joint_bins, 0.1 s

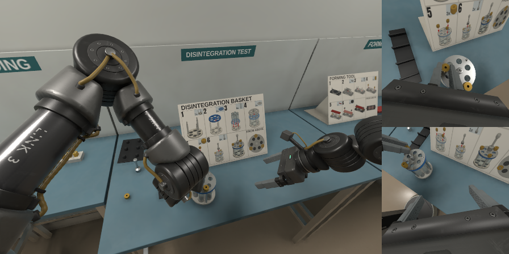R joints 97 58 -98 125 -49 0 -85, 494 -211 146, 28 55 -79, 89 -46 0, 110. L joints 113 -7 -124 130 -70 -41 34, 485 33 109, 67 -16 -73, -23 -97 1, 18. Torso joints 753. Base. Camera 136 7 584, 80 7 -59, 9 -100 0

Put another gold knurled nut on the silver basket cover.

128 128 128 128 128 128 128 255 128 128 128 128 128 128 127 0 128 128 128 128
